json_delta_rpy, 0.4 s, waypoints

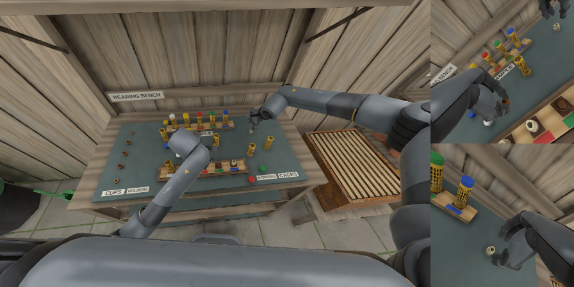R 667 -165 80, 0 0 -100, 100 7 0, 38, tips 17 20 124, 26 74 125, 6 74 124, -13 40 66. L 478 102 96, 0 0 -100, -100 -8 0, 0, tips 16 -34 124, 24 -57 125, 6 -45 63, -14 -43 56. Base. Head 3 53. Camera 124 4 621, 60 3 -80, 5 -100 0

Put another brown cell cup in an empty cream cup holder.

{"right": {"position": {"x": -0.1, "y": 0.0, "z": -0.1}, "grip": 0.40, "thumb": {"thumb_x": 0.1, "thumb_y": 0.1, "thumb_z": 0.0}, "index": {"index_x": 0.1, "index_y": 0.0, "index_z": 0.0}, "middle": {"middle_x": 0.0, "middle_y": 0.0, "middle_z": 0.3}, "ring": {"ring_x": -0.1, "ring_y": -0.2, "ring_z": -0.1}}, "left": {"position": {"x": -15.6, "y": -116.2, "z": 0.7}, "rotation": {"roll": -0.4, "pitch": -0.1, "yaw": 0.0}, "thumb": {"thumb_x": 2.6, "thumb_y": -8.9, "thumb_z": -2.3}, "index": {"index_x": -1.0, "index_y": 9.1, "index_z": -3.2}, "middle": {"middle_x": 0.0, "middle_y": 0.0, "middle_z": -0.1}, "ring": {"ring_x": 0.1, "ring_y": 0.0, "ring_z": -0.1}}, "head": {"pan": 0.2, "tilt": 0.0}}
